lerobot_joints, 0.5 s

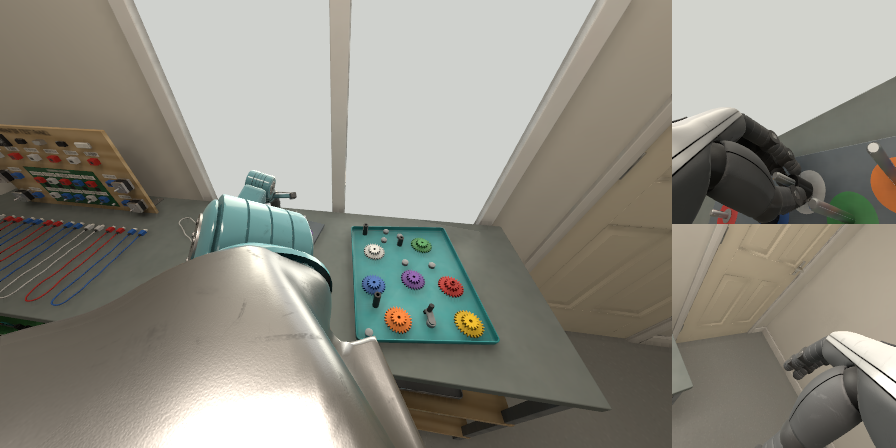R joints 120 26 -61 98 80 -114 66, 459 -111 506, 0 0 -100, 100 0 0, 96, tips 15 -12 123, 21 106 124, 4 106 125. L joints -24 31 72 88 24 -70 26, 92 766 45, 0 0 -100, -9 -100 0, 10, tips 15 -34 124, 24 -58 125, 6 -59 125. Torso joints 314. Base. Head 71 42. Camera 93 79 577, 24 71 -66, 95 -32 0
{"right_j1.pos": 120.3, "right_j2.pos": 26.0, "right_j3.pos": -61.2, "right_j4.pos": 97.6, "right_j5.pos": 80.0, "right_j6.pos": -113.7, "right_j7.pos": 66.4, "right_grip.pos": 100, "right_thumb_x.pos": 15.0, "right_thumb_y.pos": -12.0, "right_thumb_z.pos": 123.1, "right_index_x.pos": 21.2, "right_index_y.pos": 105.6, "right_index_z.pos": 124.3, "right_middle_x.pos": 4.0, "right_middle_y.pos": 106.3, "right_middle_z.pos": 125.3, "left_j1.pos": -24.3, "left_j2.pos": 30.5, "left_j3.pos": 72.3, "left_j4.pos": 88.1, "left_j5.pos": 24.1, "left_j6.pos": -70.2, "left_j7.pos": 26.1, "left_grip.pos": 10, "left_thumb_x.pos": 14.8, "left_thumb_y.pos": -33.9, "left_thumb_z.pos": 124.2, "left_index_x.pos": 23.7, "left_index_y.pos": -58.5, "left_index_z.pos": 124.9, "left_middle_x.pos": 6.1, "left_middle_y.pos": -58.8, "left_middle_z.pos": 124.9, "t1.pos": 313.7, "forward.pos": 0.0, "left.pos": 0.0, "turn_left.pos": 0.0, "pan.pos": 71.2, "tilt.pos": 41.6}

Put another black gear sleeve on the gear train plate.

{"right_j1.pos": 120.3, "right_j2.pos": 26.0, "right_j3.pos": -61.2, "right_j4.pos": 97.6, "right_j5.pos": 80.0, "right_j6.pos": -113.7, "right_j7.pos": 66.4, "right_grip.pos": 100, "right_thumb_x.pos": 15.0, "right_thumb_y.pos": -12.0, "right_thumb_z.pos": 123.1, "right_index_x.pos": 21.2, "right_index_y.pos": 105.6, "right_index_z.pos": 124.3, "right_middle_x.pos": 4.0, "right_middle_y.pos": 106.3, "right_middle_z.pos": 125.3, "left_j1.pos": -24.2, "left_j2.pos": 30.4, "left_j3.pos": 72.3, "left_j4.pos": 88.0, "left_j5.pos": 24.0, "left_j6.pos": -70.0, "left_j7.pos": 26.1, "left_grip.pos": 22, "left_thumb_x.pos": 14.7, "left_thumb_y.pos": -27.2, "left_thumb_z.pos": 124.4, "left_index_x.pos": 23.8, "left_index_y.pos": -65.9, "left_index_z.pos": 125.0, "left_middle_x.pos": 6.0, "left_middle_y.pos": -66.3, "left_middle_z.pos": 125.1, "t1.pos": 313.7, "forward.pos": 0.0, "left.pos": -0.1, "turn_left.pos": 0.0, "pan.pos": 71.2, "tilt.pos": 41.6}
